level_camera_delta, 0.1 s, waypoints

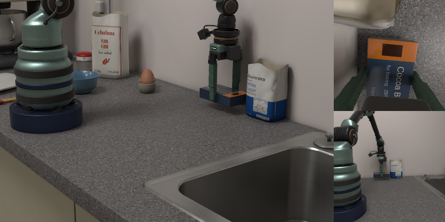R 156 371 1410, 1 100 0, -80 1 -60, 70. Camera 414, 0 29 96, 100 0 0

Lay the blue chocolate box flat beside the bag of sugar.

R507519498500500500496
